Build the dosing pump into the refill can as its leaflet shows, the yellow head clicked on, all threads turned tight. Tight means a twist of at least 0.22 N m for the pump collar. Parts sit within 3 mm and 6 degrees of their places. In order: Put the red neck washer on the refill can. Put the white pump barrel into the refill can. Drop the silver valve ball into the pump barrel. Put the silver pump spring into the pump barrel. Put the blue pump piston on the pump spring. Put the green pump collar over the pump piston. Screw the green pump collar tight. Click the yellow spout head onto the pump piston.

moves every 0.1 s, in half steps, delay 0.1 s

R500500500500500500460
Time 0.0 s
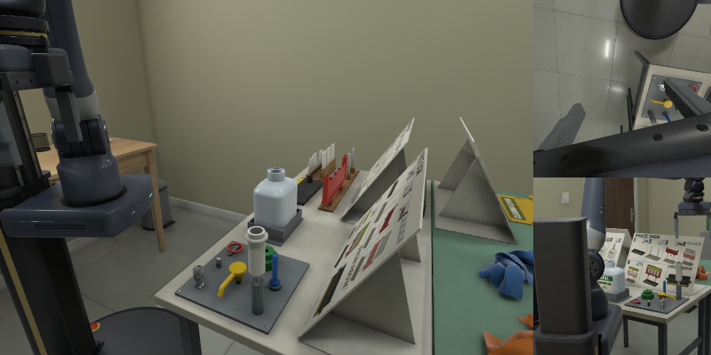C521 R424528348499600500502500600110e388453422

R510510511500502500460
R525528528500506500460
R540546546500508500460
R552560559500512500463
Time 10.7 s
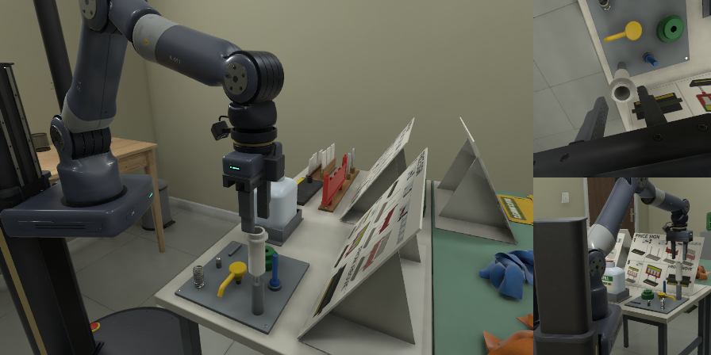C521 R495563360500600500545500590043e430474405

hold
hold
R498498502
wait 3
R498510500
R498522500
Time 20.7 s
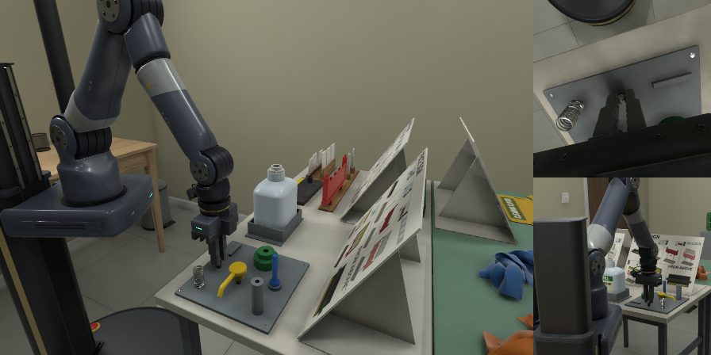C521 R471607393500600500544500590012e435475412

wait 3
R503474506
R510448515
R524428535
R534422551
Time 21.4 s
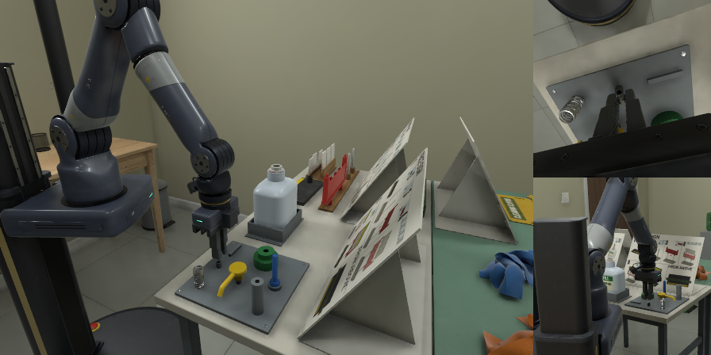C521 R473600396500600500544500590012e430469417

R540422561
R543426564
R545428566
R547430565
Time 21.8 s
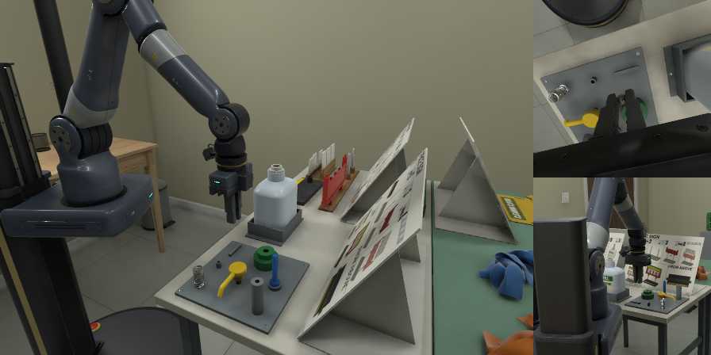C521 R482583409500600500544500590012e425464427

R547430565
R547430567
R547432569
R550438571
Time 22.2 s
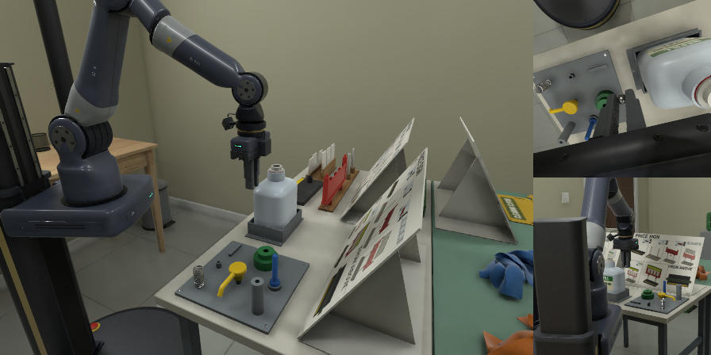C521 R492569422500600500544500590012e424462432

R552444575
R550458573
R537490553
R521516531
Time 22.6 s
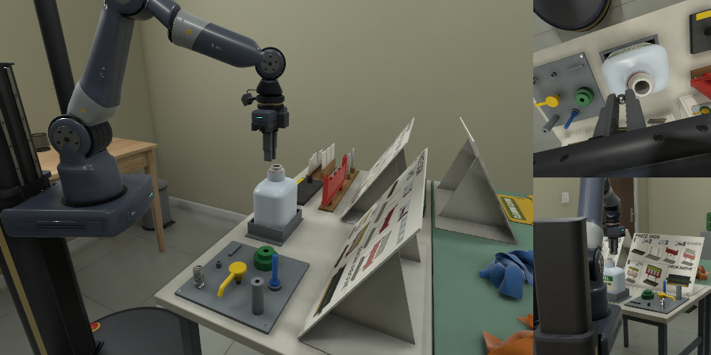C521 R503558437500600500545501589012e426464439

R508518511
hold
hold
hold
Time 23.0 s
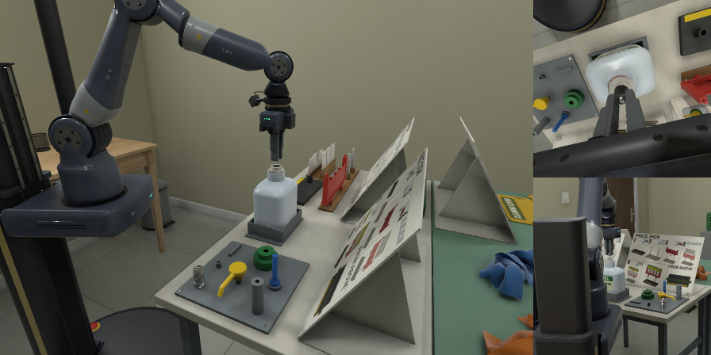C521 R506560442500600500545500590012e430466440

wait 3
R497500496
hold
R498498498
hold
R498500500
R498510500
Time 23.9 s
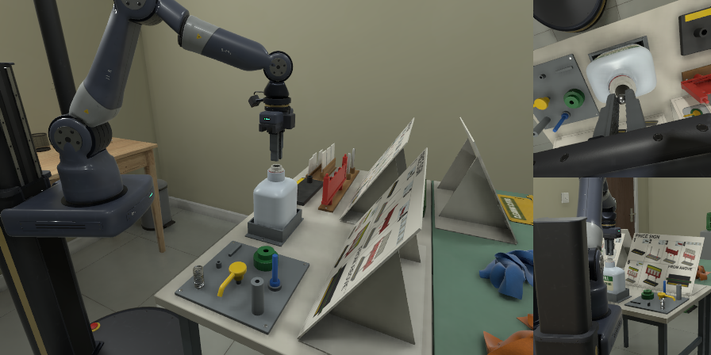C521 R506560441500600500545500590012e430466440

R498520500
R498520500
R500514500500500500510
R500506500
